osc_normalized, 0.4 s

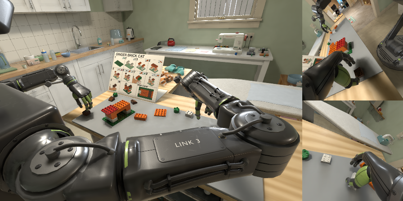R 577 -312 84, 1 0 -100, 89 -45 1, 45, tips 15 17 124, 24 77 125, 6 77 125, -10 40 66, -22 39 60. L 387 299 60, 1 -3 -100, -6 100 -3, 46, tips 15 -16 124, 24 -77 125, 6 -77 125, -10 -40 66, -21 -39 59. Base. Camera 0 -407 490, 72 47 -51, 52 -86 -6

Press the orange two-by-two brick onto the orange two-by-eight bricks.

[0.138, -0.408, -0.030, -0.011, -0.011, -0.445, 0.07, 0.000, 0.000, 0.000, 0.000, 0.000, 0.000, 0.000, 0.000, 0.000, 0.000, 0.000, 0.000, 0.000, 0.000, 0.000, 0.000, 0.000, 0.000, 0.000, 0.000, 0.000, 0.05, 0.000, 0.000, 0.000, 0.000, 0.000, 0.000, 0.000, 0.000, 0.000, 0.000, 0.000, 0.000, 0.000, 0.000, 0.000, 0.000, 0.000, 0.000]
